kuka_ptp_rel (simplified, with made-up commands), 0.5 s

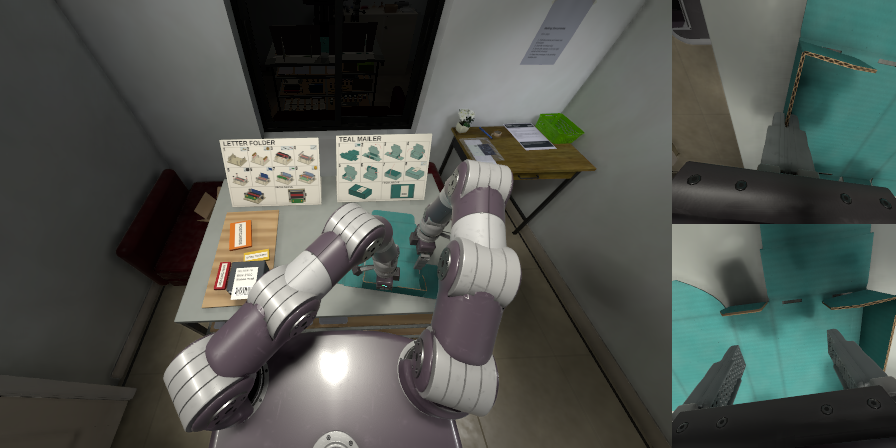R joints 18 50 17 91 0 22 -100, 457 -317 92, -1 0 -100, -99 13 1, 91. L joints -49 71 -7 91 18 20 -68, 355 -187 60, -1 -14 -99, 98 -19 1, 3. Torso joints 850. Base. Camera 18 -6 868, 60 -2 -80, -4 -100 0

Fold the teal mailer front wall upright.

R: PTP_REL {A1 0.31, A2 3.37, A3 -2.12, A4 -5.34, A5 -0.52, A6 4.05, A7 -6.53}
R: GRIP(94.0)
L: PTP_REL {A1 -2.79, A2 -2.34, A3 1.65, A4 4.58, A5 1.01, A6 -5.06, A7 10.69}
L: GRIP(0.0)
